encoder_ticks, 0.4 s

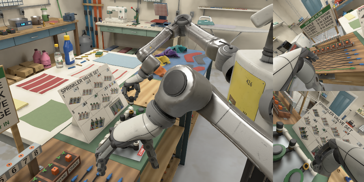R joints 85 90 -98 119 -122 48 -111, 545 -362 966, 0 -1 -100, 100 -10 0, 18, tips 16 32 134, 26 66 136, 6 67 135, -11 46 60. L joints 56 86 -32 133 75 -84 61, 560 334 1179, 0 0 -100, -100 0 0, 104, tips 9 10 133, 25 -112 135, 7 -113 135, -11 -113 131. Torso joints 735. Base. Camera 560 716 1567, -4 -89 -46, -100 4 1
3018,3075,933,3399,655,2592,788,18,16,32,134,26,66,136,6,67,135,-11,46,60,2682,3029,1685,3562,2902,1095,2747,104,9,10,133,25,-112,135,7,-113,135,-11,-113,131,735,0,0,2048

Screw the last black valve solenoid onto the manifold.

2989,3039,937,3402,607,2580,829,3,17,60,124,23,50,130,6,53,128,-11,45,61,2681,3030,1687,3562,2903,1096,2747,104,9,10,133,25,-112,135,7,-113,135,-11,-113,131,735,0,0,2048
